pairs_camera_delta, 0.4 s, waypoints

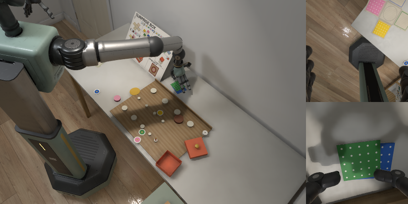R 160 -133 1586, 4 64 77, 53 64 -56, 45, tips 0 -32 129, 23 103 129, 0 31 131, -23 102 129. L -660 -511 1399, -1 58 82, 97 19 -12, 126, tips 0 76 145, 23 -74 147, 0 -74 147, -23 -74 147. Base. Camera 1252, 1 -58 -82

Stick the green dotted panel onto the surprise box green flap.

R: position x=-1 y=+0 z=+2 rotation rx=+0.0 ry=-0.2 rz=-0.2 thumb thumb_x=+0 thumb_y=+0 thumb_z=+0 index index_x=+0 index_y=+0 index_z=+0 middle middle_x=+0 middle_y=+0 middle_z=+0 ring ring_x=+0 ring_y=+0 ring_z=+1 | L: position x=+0 y=+0 z=+0 rotation rx=+0.0 ry=+0.1 rz=-0.1 | base forward=+0 left=+0 turn_left=+0.0
